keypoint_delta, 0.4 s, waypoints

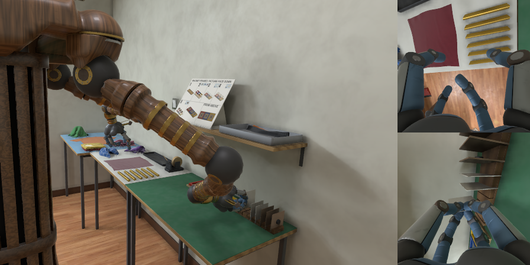R 241 529 1218, 81 27 53, -54 71 46, 2, tips 0 -11 178, 11 -1 178, 0 11 178, -11 0 178. L -517 431 1757, 12 94 32, 94 0 -34, 123, tips 0 83 179, 70 0 179, 0 -60 179, 13 0 156. Base. Camera 627, 1 17 98, 100 -5 0

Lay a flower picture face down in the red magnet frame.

R424469612489530502496529483t500511493i485501491m500484489r515499491 L500501501504500498495500501t500500500i500500500m500500500r500500500 B500500500
